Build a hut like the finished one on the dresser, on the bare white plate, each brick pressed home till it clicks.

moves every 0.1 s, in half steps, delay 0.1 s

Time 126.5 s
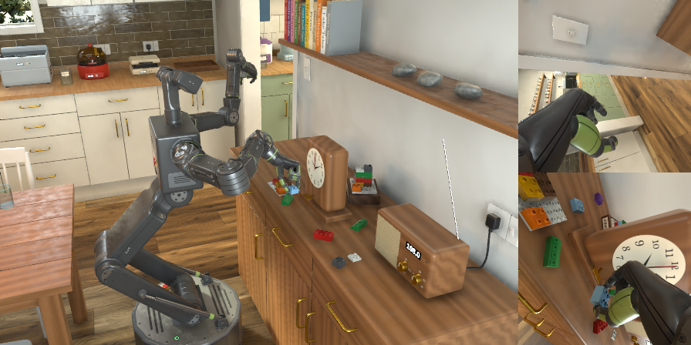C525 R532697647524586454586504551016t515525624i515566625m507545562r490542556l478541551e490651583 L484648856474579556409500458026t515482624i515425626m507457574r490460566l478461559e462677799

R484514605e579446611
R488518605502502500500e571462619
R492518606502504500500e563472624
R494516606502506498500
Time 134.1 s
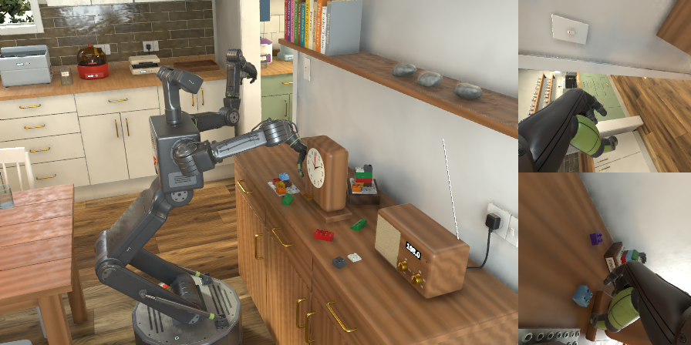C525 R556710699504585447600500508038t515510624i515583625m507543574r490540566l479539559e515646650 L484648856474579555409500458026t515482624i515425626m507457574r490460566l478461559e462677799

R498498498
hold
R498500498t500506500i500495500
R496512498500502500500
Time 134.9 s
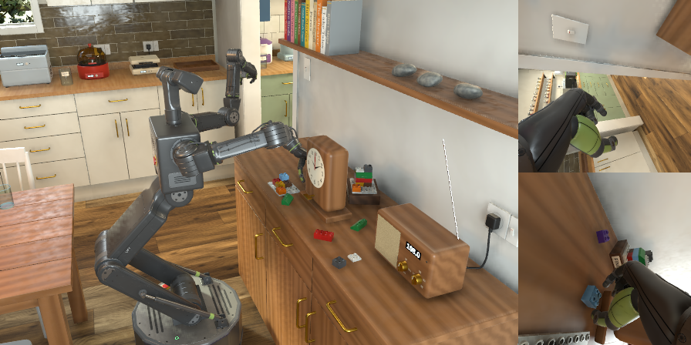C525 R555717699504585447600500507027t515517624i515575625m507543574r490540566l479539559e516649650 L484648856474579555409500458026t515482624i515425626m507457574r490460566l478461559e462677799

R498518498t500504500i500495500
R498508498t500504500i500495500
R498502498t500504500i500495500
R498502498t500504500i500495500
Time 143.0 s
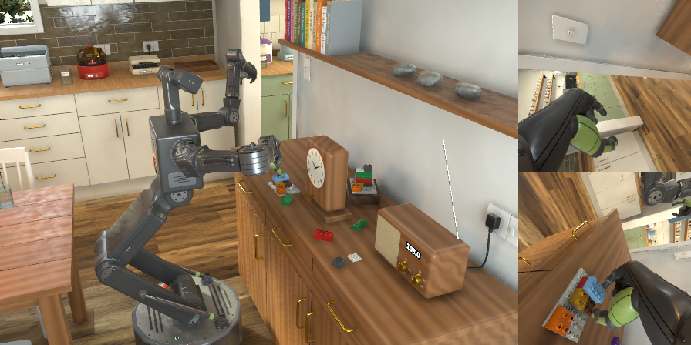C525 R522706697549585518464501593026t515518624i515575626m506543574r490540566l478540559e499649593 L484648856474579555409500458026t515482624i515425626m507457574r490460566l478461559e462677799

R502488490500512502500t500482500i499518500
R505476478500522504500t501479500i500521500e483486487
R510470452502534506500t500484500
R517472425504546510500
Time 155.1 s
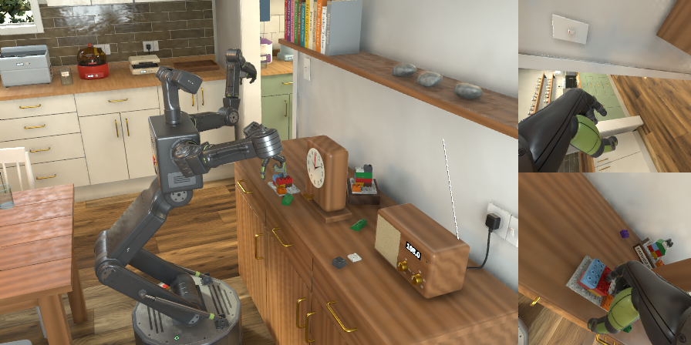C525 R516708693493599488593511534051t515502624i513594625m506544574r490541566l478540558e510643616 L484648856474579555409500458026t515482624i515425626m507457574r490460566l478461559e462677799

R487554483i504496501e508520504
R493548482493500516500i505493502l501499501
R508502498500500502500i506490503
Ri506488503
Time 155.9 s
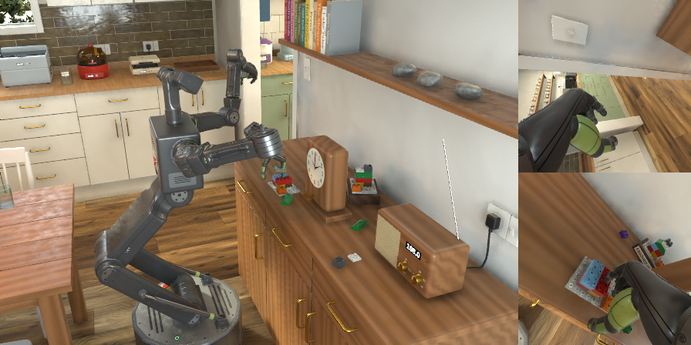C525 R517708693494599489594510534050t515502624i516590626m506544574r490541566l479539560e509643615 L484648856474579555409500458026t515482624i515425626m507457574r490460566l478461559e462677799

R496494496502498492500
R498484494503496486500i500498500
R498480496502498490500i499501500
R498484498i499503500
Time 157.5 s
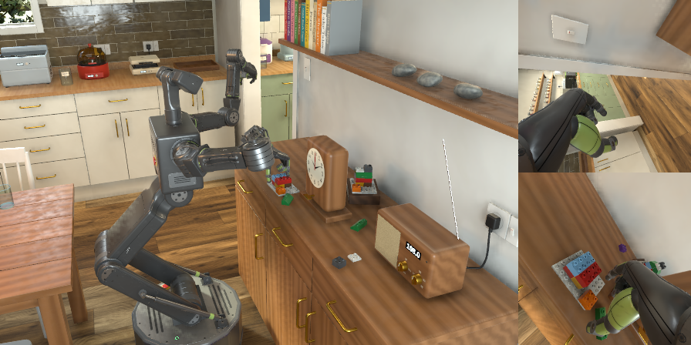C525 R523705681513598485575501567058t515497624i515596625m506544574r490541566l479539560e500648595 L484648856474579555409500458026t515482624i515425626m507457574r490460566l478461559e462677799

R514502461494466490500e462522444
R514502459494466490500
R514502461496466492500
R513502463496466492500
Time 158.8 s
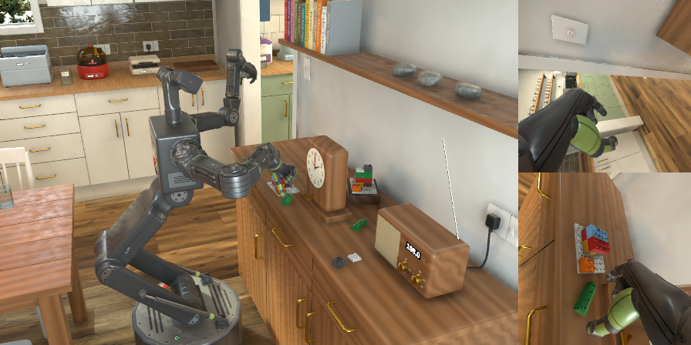C525 R529710666532594488535500594058t515497624i515596625m506544574r490541566l479539560e484660576 L484648856474579556409500458026t515482624i515425626m507457574r490460566l478461559e462677799

hold
R498498502
hold
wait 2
R496510498500498500500
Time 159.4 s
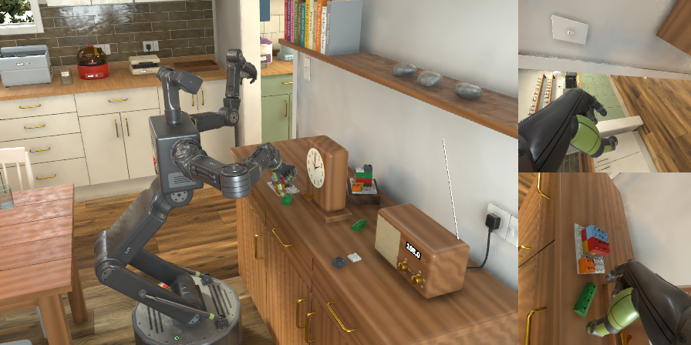C525 R529710666532594488535500594058t515497624i515596625m506544574r490541566l479539560e484660577 L484648856474579555409500458026t515482624i515425626m507457574r490460566l478461559e462677799

R496524498
R496530498500498498500
R496528498
R498522498
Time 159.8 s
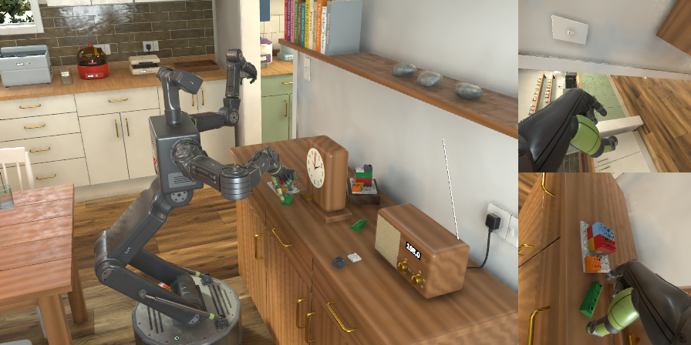C525 R529716666533594489533500594058t515497624i515596625m506544574r490541566l479539560e484662576 L484648856474579556409500458026t515482624i515425626m507457574r490460566l478461559e462677799

R498516500
hold
hold
hold
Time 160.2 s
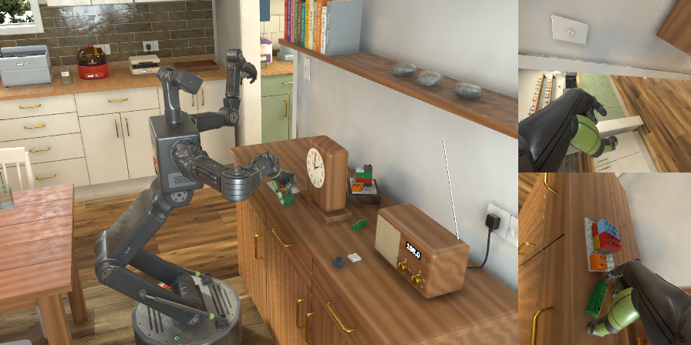C525 R529719666533594489533500594058t515497624i515596625m506544574r490541566l479539560e485662577 L484648856474579555409500458026t515482624i515425626m507457574r490460566l478461559e462677799

R498500498t500506500i500493500
hold
R498502500t500506500i500493500
Rt500506500i500493500
R498500500t500506500i500493500
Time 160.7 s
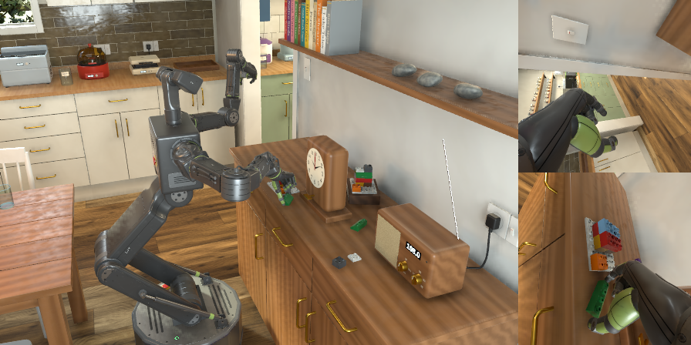C525 R529719666533594489533500594047t515504624i515588625m506544574r490541566l479539560e485662577 L484648856474579556409500458026t515482624i515425626m507457574r490460566l478461559e462677799

R498500500t500506500i500493500
R498502500t500505500i500494500
Rt500503500i500496500
Rt500509500i500491500m500500498r500500498l500500498
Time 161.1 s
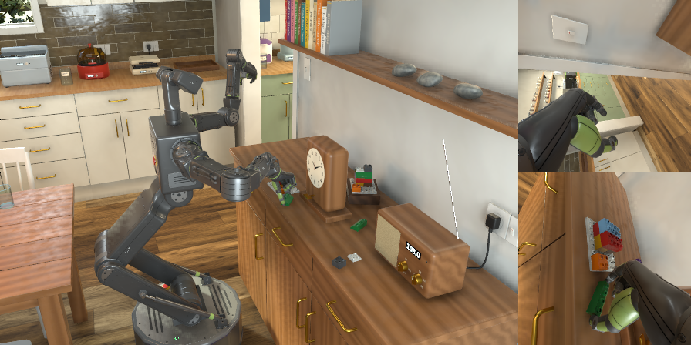C525 R529720666533594489533500594040t515509624i515582625m506544572r490541564l479539558e485662577 L484648856474579555409500458026t515482624i515425626m507457574r490460566l478461559e462677799

Rt501514499i501486499m500500497r500500497
R500500498t501515499i501485499m500500497l501500497
Rt501516499i501484499m500500497r500500497l501501497
R498496500m500500497r500500497
R498480504500506500500m500500497r500500497l500500498
R498462510500512500500m500500497r500500497l500500498
R497458522500522502500e529468527
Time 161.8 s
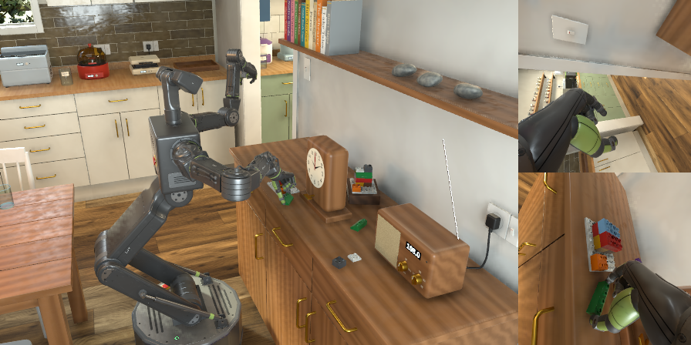C525 R529717667532594488536500593039t515509624i515582625m506544568r490540561l479539555e486661578 L484648856474579556409500458026t515482624i515425626m507457574r490460566l478461559e462677799

R495462534498530502500t501516499m500500497r500501497l500501498
R498468544498534502500
R498472548498536500500m500500497r500501498l500501498
R498474548500536500500
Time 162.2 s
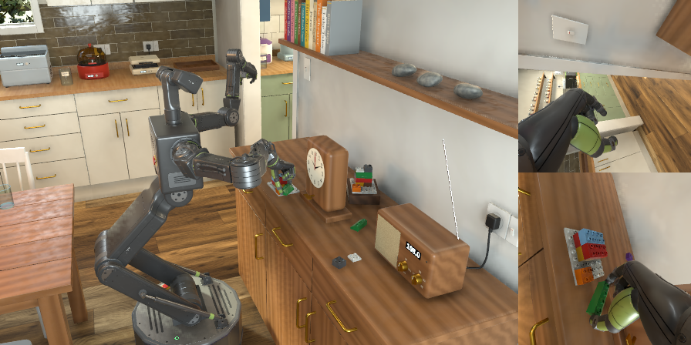C525 R528710674527594480556501583040t515508624i515582625m507544565r490541558l479540553e497652590 L484648856474579556409500458026t515482624i515425626m507457574r490460566l478461559e462677799

R498472550500536498500m500501498r499501498
R498474550500536498500e544456588
R498478552502534498500l500501499e536460591
R498482552502534498500
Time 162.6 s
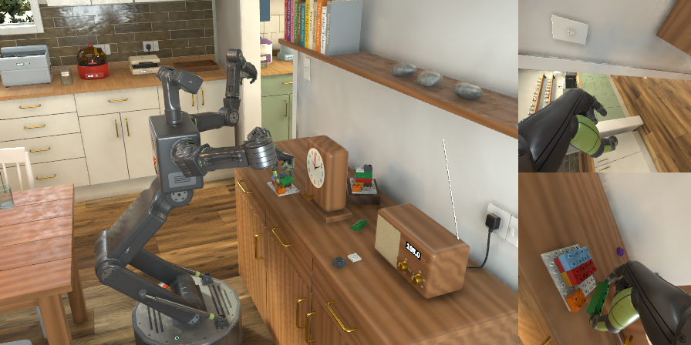C525 R528705685521594474577501564040t515508624i515582625m506545563r490542556l478541552e507643609 L484648856474579556409500458026t515482624i515425626m507457574r490460566l478461559e462677799

R496486550500534498500
R494494542500530498500
R495500532502524498500
R497512520502516498500
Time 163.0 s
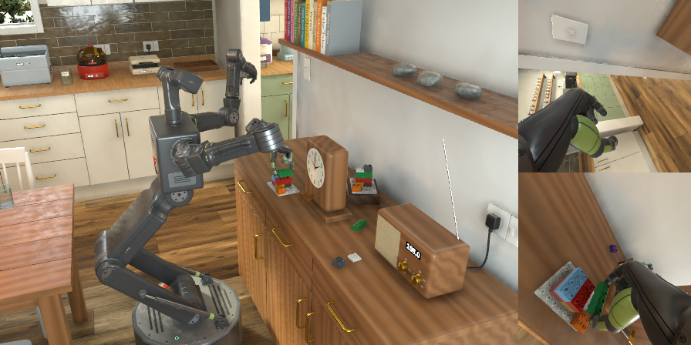C525 R527703696516594470590499545040t515508624i515582625m506545563r490542556l478542551e512640626 L484648856474579555409500458026t515482624i515425626m507457574r490460566l478461559e462677799

R498518510500510500500
R498512502500506500500
hold
R498500498
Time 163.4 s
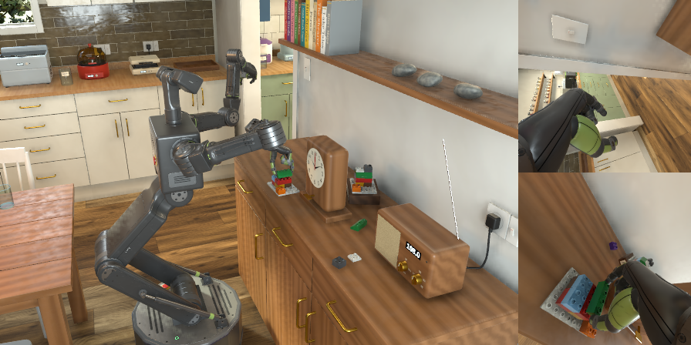C525 R527705698514594469593499538040t515508624i515582625m506545563r490542556l478542551e513641630 L484648856474579555409500458026t515482624i515425626m507457574r490460566l478461559e462677799

hold
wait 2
R500498496
hold
R500498496
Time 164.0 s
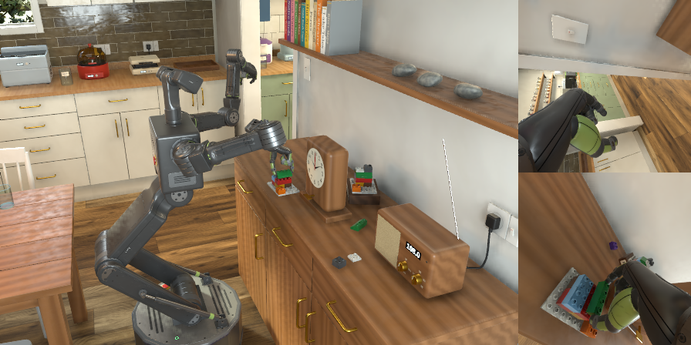C525 R527706698514594469593499538040t515508624i515582625m506545563r490542556l478542551e513641630 L484648856474579555409500458026t515482624i515425626m507457574r490460566l478461559e462677799

hold
hold
R496502498500500502500
R494504498
R494506498
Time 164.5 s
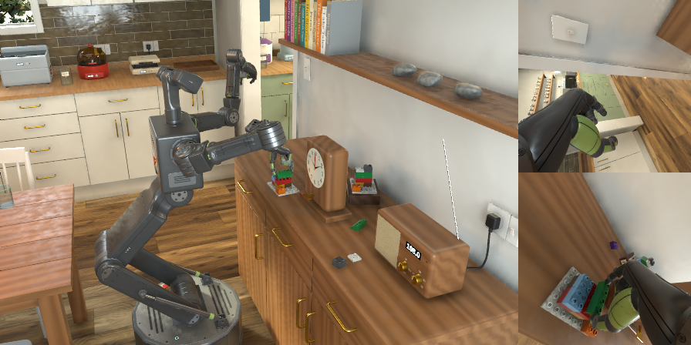C525 R527706698513594469593500538040t515508624i515582625m506545563r490542556l478542551e513641630 L484648856474579555409500458026t515482624i515425626m507457574r490460566l478461559e462677799

R496506498502500500500
R498504498
R500502496
R500502496
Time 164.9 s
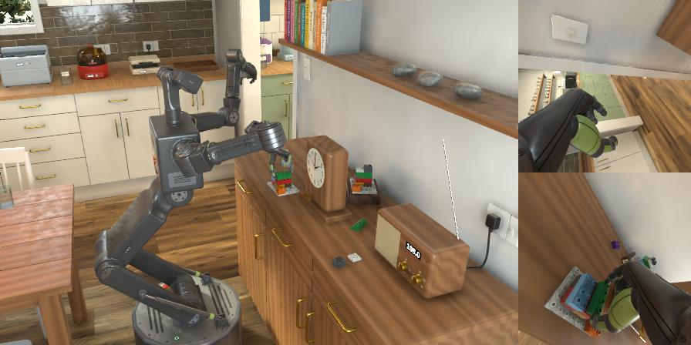C525 R526708698513594470593499538040t515508624i515582625m506545563r490542556l478542551e513642630 L484648856474579555409500458026t515482624i515425626m507457574r490460566l478461559e462677799

R498504498
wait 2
Rt500512499i502489499r500501500
R500500496t500504500i501496500
R500498496t500499500i500501500r500499500
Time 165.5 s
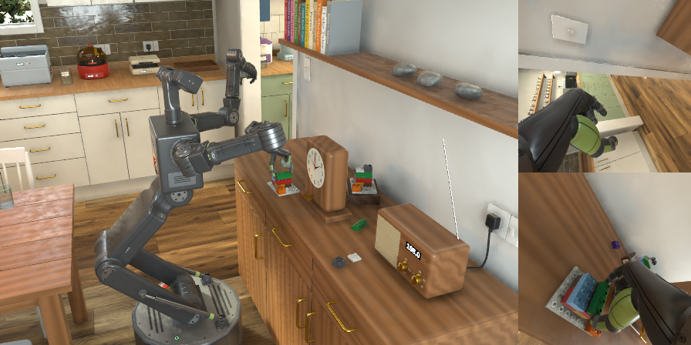C525 R526708698513594470593499538041t514508624i515582625m506545563r490543556l478542551e513642630 L484648856474579555409500458026t515482624i515425626m507457574r490460566l478461559e462677799

R498496496t500497500i500503500r500499500e496492502
R498482498t500495500i500505500
R494468496t500493500i500509500m500499505r500499504l500498504
R476470489t500496500i500507500m500498507l500499503
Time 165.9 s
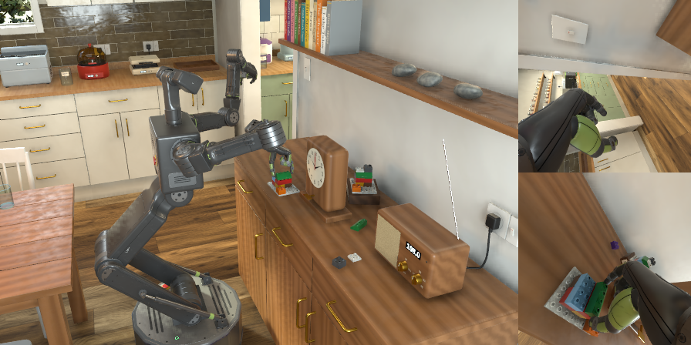C525 R526704698513594470593499538048t514503624i514588625m506544564r490541557l478541551e512640630 L484648856474579555409500458026t515482624i515425626m507457574r490460566l478461559e462677799

R455480484t501499500m500499509r500499507l501498506
R449492482l501500503
R455500486498502502500i501500500m500501504r500500504l500500503
R474506493496504508500r500500502l500500502
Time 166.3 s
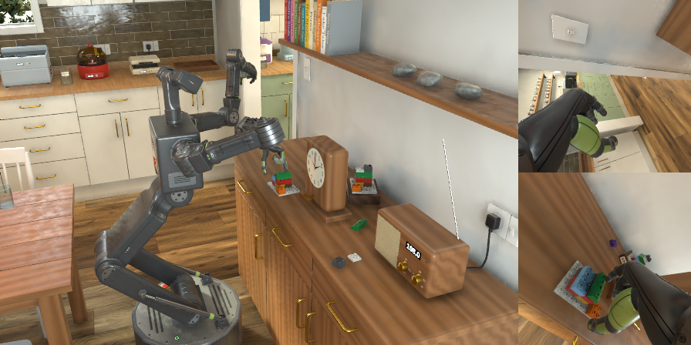C525 R516702695512594469593500537051t515502624i515592625m506543573r490540564l478540557e511638629 L484648856474579555409500458026t515482624i515425626m507457574r490460566l478461559e462677799

R492510498495506516500r500500502
R498518494493506520500i500499500m500500501r500500502
R495530486491506520500l501500501e506512502
R493542476491508520500i502496501
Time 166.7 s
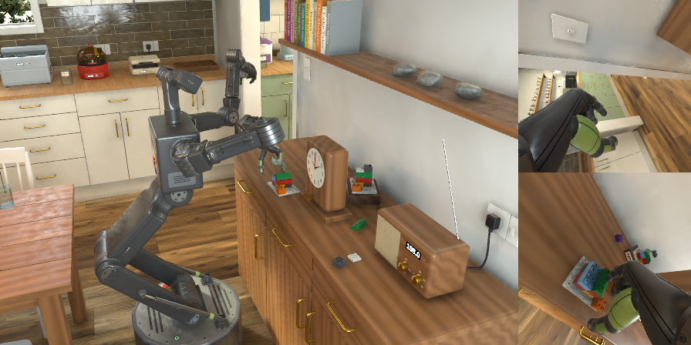C525 R515703696503594467594509534053t515502624i512595624m506544574r490540566l478540558e512638630 L484648856474579555409500458026t515482624i515425626m507457574r490460566l478461559e462677799

R493550474491506520500
R497552472i505492502l500499501
R501546474491504516500i506489503
R508502498500500502500i507486504
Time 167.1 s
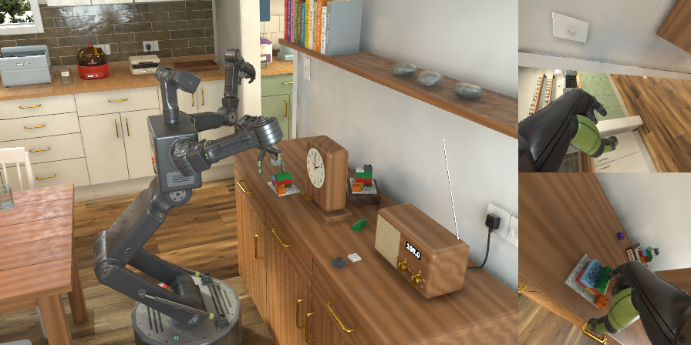C525 R513704695504594467594508534055t515502624i511600623m506544574r490540566l479539560e512639630 L483648856474579555409500458026t515482624i515425626m507457574r490460566l478461559e462677799

Ri507484504
Ri503490502
R496502498i499500500 L494498502
Ri499503499
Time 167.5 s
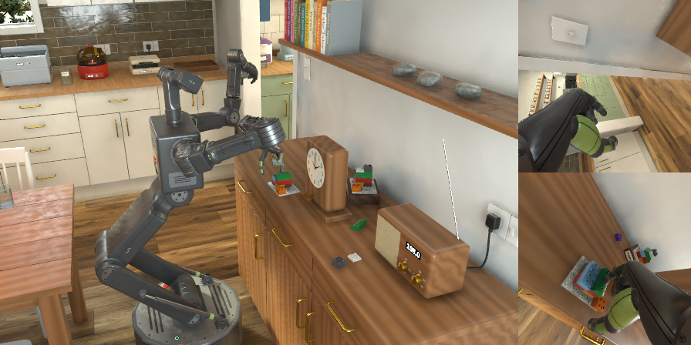C525 R515703695504595468594508534049t515502624i517587626m506544574r490540566l479539560e512638630 L485648856474579555409500458026t515482624i515425626m507457574r490460566l478461559e462677799

R496498496498500500500i499503499
R500488498500496492500
R500480500502494488500
R500480500i500501500
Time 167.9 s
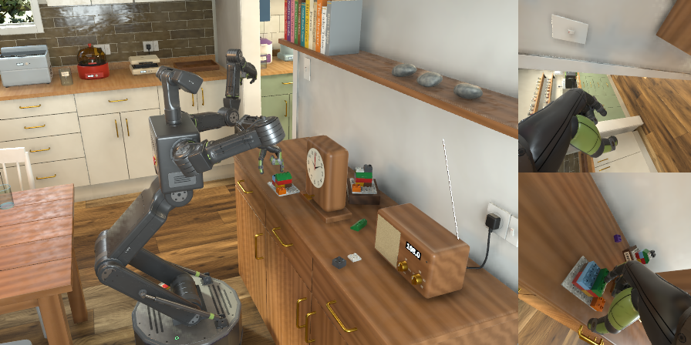C525 R515701695509594468593504536050t515502624i516590625m506544574r490540566l479539560e511637631 L484648856474579555409500458026t515482624i515425626m507457574r490460566l478461559e462677799

R498486498
hold
Ri499501500
R500498498
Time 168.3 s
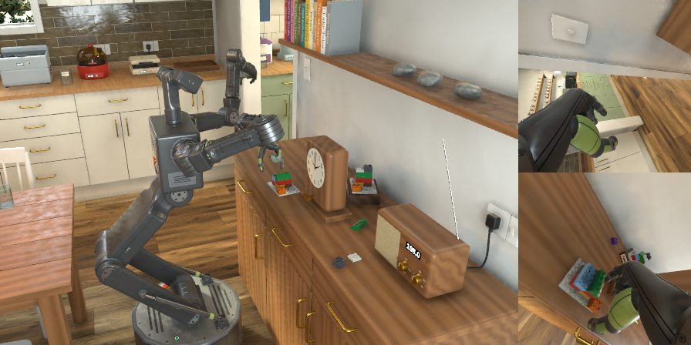C525 R515700696510594468593503536051t515502624i516591625m506544574r490540566l479539560e511636630 L484648856474579555409500458026t515482624i515425626m507457574r490460566l478461559e462677799

hold
R502488496502498498500t500495500i500505500
R508466492502496498500
R517442483502494498500
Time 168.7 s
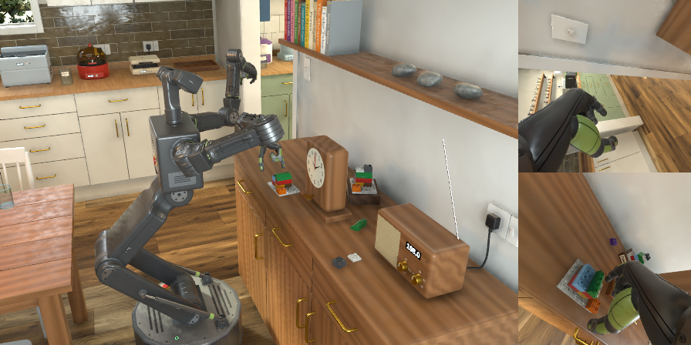C525 R516697695511594469593502538057t515498624i515596625m506544574r490540566l479539560e510635628 L484648856474579555409500458026t515482624i515425626m507457574r490460566l478461559e462677799

R529420473504490496500
R541404462506488494500e467480425
R550394456506488494500e463484421
R556392452506488494500e465496427
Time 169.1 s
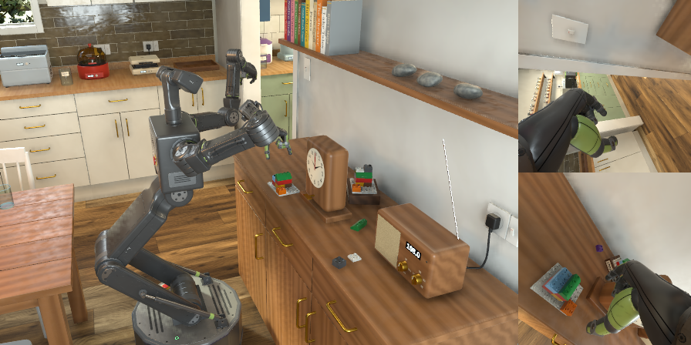C525 R525677688517595473589497545058t515497624i515597625m506544574r490540566l479539560e503631613 L484648856474579555409500458026t515482624i515425626m507457574r490460566l478461559e462677799

R560394448504488494500e469502437
R560398442504488494500e472504445
R561406433504490494500
R565418425502490494500
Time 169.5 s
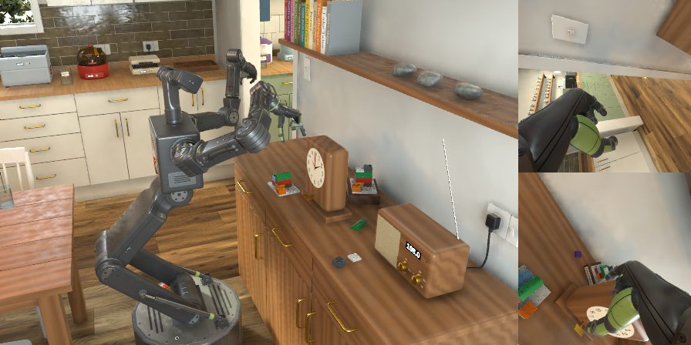C525 R539655676523595478585492552058t515497624i515597625m506544574r490540566l479539560e497632600 L484648856474579555409500458026t515482624i515425626m507457574r490460566l478461559e462677799

R571430415502492494500
R572448405502494496500
R574468399e483524465
R574486395500498498500e483524467
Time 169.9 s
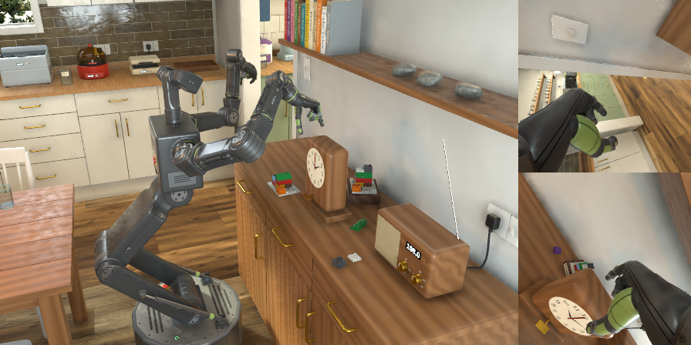C525 R555643656526595480582489556058t515497624i515597625m506544574r490540566l479539560e493637592 L484648856474579555409500458026t515482624i515425626m507457574r490460566l478461559e462677799

R572500393502498498500e487530469
R572514393502496498500e493534474
R572530397e493532478
R568546405498496498500
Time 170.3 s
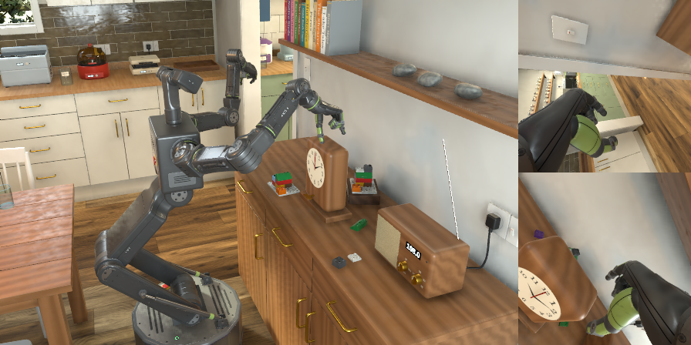C525 R572646632527595482581488558058t515497624i515597625m506544574r490540566l479539560e491644586 L484648856474579556409500458026t515482624i515425626m507457574r490460566l478461559e462677799

R561560417498494500500
R553578432496492502500
R546596446494490502500
R539608462494488502500
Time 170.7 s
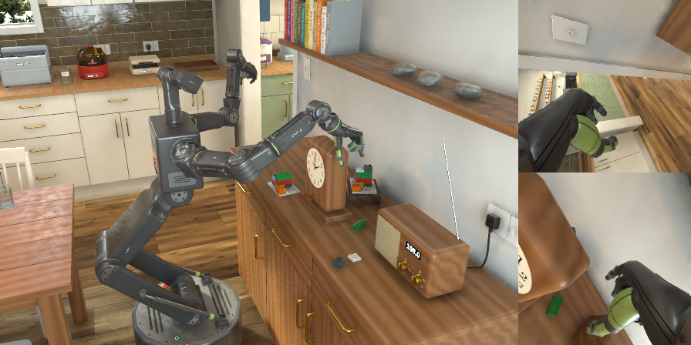C525 R584664616526595481577491563058t515497624i515597625m506544574r490540566l479539560e491652584 L484648856474579556409500458026t515482624i515425626m507457574r490460566l478461559e462677799

R531618479494488502500e498532492
R522622489494486502500
R516618499494486502500
R510608506494488502500
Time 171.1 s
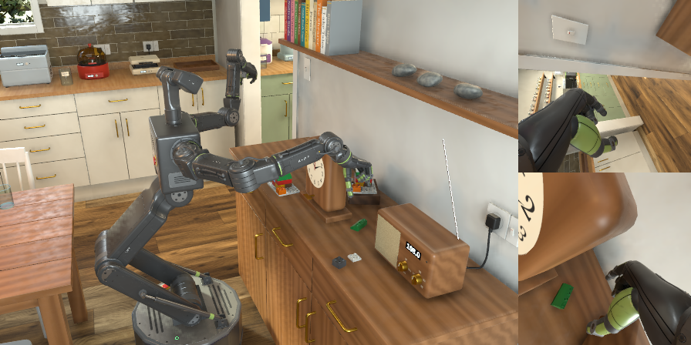C525 R590691613526594480571496571058t515497624i515597625m506544574r490540566l479539560e492659583 L484648856474579556409500458026t515482624i515425626m507457574r490460566l478461559e462677799

R506592508494488502500
R502574508496490500500
R500554506498494500500
R498534504
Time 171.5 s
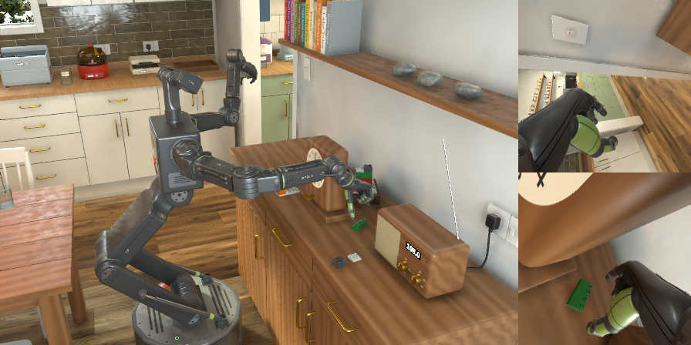C525 R592708614526594478566499575058t515497624i515597625m506544574r490540566l479539560e493664583 L485648856474579556409500458026t515482624i515425626m507457574r490460566l478461559e462677799

R498514502
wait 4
R498496502
R498494504
hold
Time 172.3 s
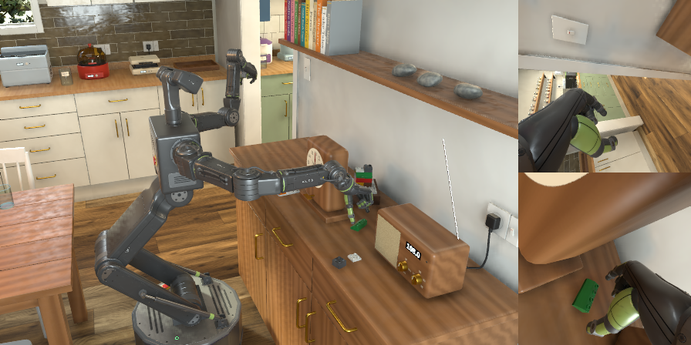C525 R592711614526594478566499576058t515497624i515597625m506544574r490540566l479539560e494665584 L484648856474579556409500458026t515482624i515425626m507457574r490460566l478461559e462677799

hold
hold
R496510506498498500500t500506500i500495500
R496524508
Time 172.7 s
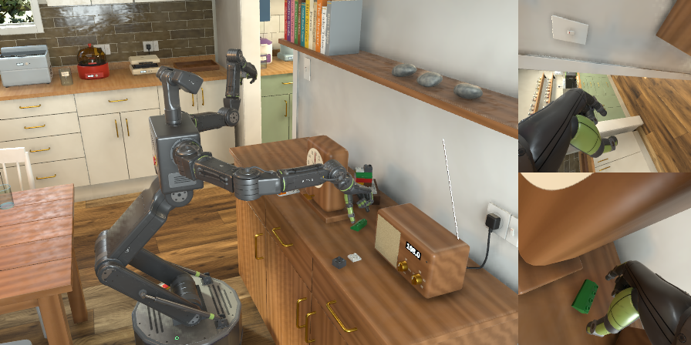C525 R592711615526594478565500576057t515498624i515596625m506544574r490540566l479539560e494665584 L484648856474579556409500458026t515482624i515425626m507457574r490460566l478461559e462677799

R496530506t500506500i500495500
R496528504500498500500t500505500i500495500e500500502
R496524502t500505500i500495500e502502502
R498514502t500505500i500495500e502506502
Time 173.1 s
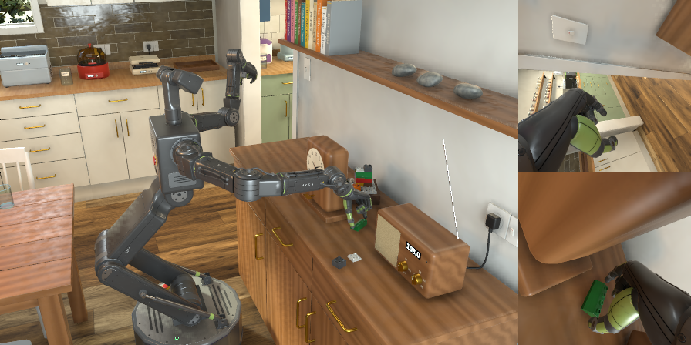C525 R592718616526594478564500577046t515506624i515588625m506544574r490540566l479539560e494666584 L484648856474579556409500458026t515482624i515425626m507457574r490460566l478461559e462677799

R498510500t500505500i500495500e500502502
Rt500505500i500495500
R498500500i500495500
Ri500496500
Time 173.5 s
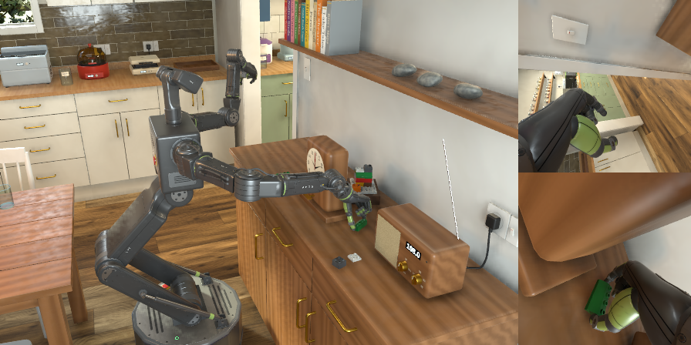C525 R592720616526594478564500577040t515509624i515585625m506544574r490540566l479539560e494666584 L484648856474579556409500458026t515482624i515425626m507457574r490460566l478461559e462677799

R498500500t501509500i501491500m500500497r500500498l500501498
Rt501514499i501486499r500500497l501500497
R498500500t501515499i501486499m500500497l501501497
Rt501516499i501485499m500500497r500500497l501501497
Rm500500497r500500497
Rm500500497l500500498
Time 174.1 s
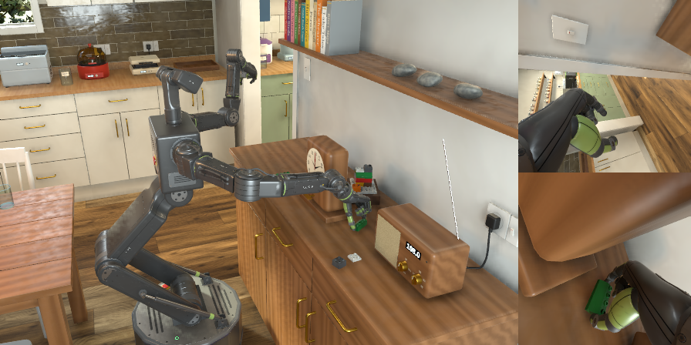C525 R592720616526594478564500577039t515510624i515584625m507544569r490540562l479540556e494666584 L484648856474579556409500458026t515482624i515425626m507457574r490460566l478461559e462677799

R498496500m500500497r500500497l500500498
R498478498500502498500
R498452496502504498500m500500497r500501497l500501498
R498422492504506498500
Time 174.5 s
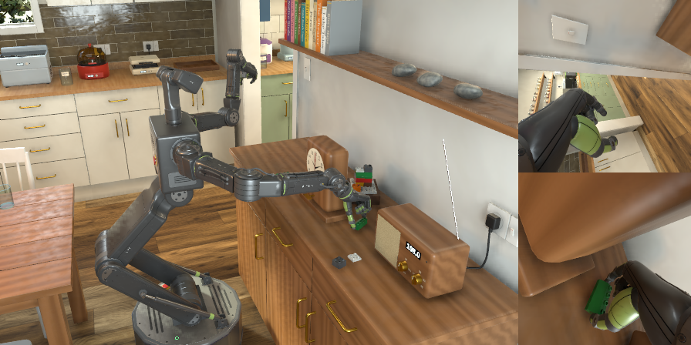C525 R592715616526594478565499576039t515510625i515584625m507544566r490540559l479540553e493665584 L485648856474579556409500458026t515482624i515425626m507457574r490460566l478461559e462677799

R498400490504506496500m500500497r500501498l500501498
R496382488504508496500
R494374490506508496500
R492368494506508496500m500501499r500501499l500501499e498462506
